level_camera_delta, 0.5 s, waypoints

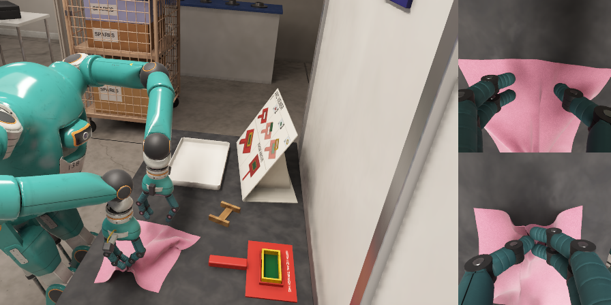R -216 715 669, 0 100 1, -99 0 10, 0, tips 0 -9 144, 12 3 145, -12 3 145. L -163 715 852, -1 100 0, 96 2 -28, 46, tips 0 32 146, 12 -31 146, -12 -31 147. Base. Camera 773, 3 50 87, 100 -6 0

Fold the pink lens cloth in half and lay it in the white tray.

R500500500t500520489i500486493m500484492 L499542503500500500501t500500500i500500500m500500500 B500500500
